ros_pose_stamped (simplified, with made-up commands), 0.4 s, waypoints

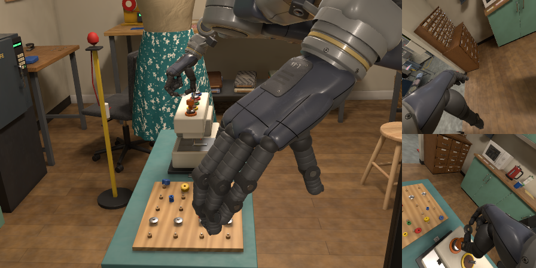R 490 -444 268, -4 13 -99, 95 32 0, 11, tips 17 28 107, 18 64 108, 6 45 63, -10 43 56, -22 42 51. L 379 469 451, 0 0 -100, -96 -29 0, 96, tips 15 12 123, 21 -106 124, 4 -106 125, -13 -107 122, -28 -104 102. Base. Camera 437 805 661, 0 -92 -39, -100 2 -4
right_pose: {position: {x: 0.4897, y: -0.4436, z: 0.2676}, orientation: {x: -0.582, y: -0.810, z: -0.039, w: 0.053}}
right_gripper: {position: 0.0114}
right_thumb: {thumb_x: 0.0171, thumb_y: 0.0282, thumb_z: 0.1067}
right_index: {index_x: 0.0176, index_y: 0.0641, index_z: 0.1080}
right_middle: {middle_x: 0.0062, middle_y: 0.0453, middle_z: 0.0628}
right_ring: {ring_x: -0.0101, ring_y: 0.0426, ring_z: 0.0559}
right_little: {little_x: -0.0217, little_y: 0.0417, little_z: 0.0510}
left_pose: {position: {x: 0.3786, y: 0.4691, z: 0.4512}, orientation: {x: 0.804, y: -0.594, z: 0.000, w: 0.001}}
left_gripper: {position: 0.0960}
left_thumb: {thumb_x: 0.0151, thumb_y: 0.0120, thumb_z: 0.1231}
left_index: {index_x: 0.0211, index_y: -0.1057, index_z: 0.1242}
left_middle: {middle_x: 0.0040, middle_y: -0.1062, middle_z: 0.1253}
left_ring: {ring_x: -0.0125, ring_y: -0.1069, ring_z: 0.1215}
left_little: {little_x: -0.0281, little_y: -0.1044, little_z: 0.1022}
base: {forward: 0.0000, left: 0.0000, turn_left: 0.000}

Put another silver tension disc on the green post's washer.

right_pose: {position: {x: 0.4623, y: -0.5371, z: 0.2653}, orientation: {x: -0.607, y: -0.792, z: -0.039, w: 0.053}}
right_gripper: {position: 0.0000}
right_thumb: {thumb_x: 0.0162, thumb_y: 0.0302, thumb_z: 0.1048}
right_index: {index_x: 0.0187, index_y: 0.0588, index_z: 0.1052}
right_middle: {middle_x: 0.0062, middle_y: 0.0445, middle_z: 0.0640}
right_ring: {ring_x: -0.0101, ring_y: 0.0425, ring_z: 0.0560}
right_little: {little_x: -0.0213, little_y: 0.0417, little_z: 0.0511}
left_pose: {position: {x: 0.3787, y: 0.4690, z: 0.4513}, orientation: {x: 0.804, y: -0.594, z: 0.001, w: 0.001}}
base: {forward: 0.0003, left: -0.0005, turn_left: -0.001}
